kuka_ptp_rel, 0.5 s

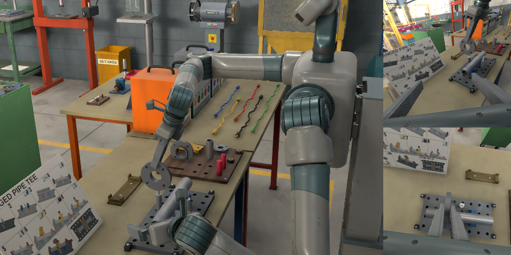R joints 88 5 -92 107 -114 93 103, 561 90 256, 37 -1 -93, -2 -100 1, 14. L joints -13 30 49 123 -84 88 -44, 429 425 261, 65 -65 -41, -71 -71 0, 128. Torso joints 848. Base. Camera -8 1430 986, 29 -88 -38, -95 -31 -1

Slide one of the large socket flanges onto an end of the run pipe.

R: PTP_REL {A1 -2.95, A2 -12.09, A3 -3.50, A4 -10.97, A5 -3.11, A6 -2.36, A7 2.16}
R: GRIP(0.0)
L: PTP_REL {A1 0.26, A2 0.52, A3 0.09, A4 0.61, A5 0.17, A6 0.00, A7 1.12}
SET_torso({t1 -5.9})
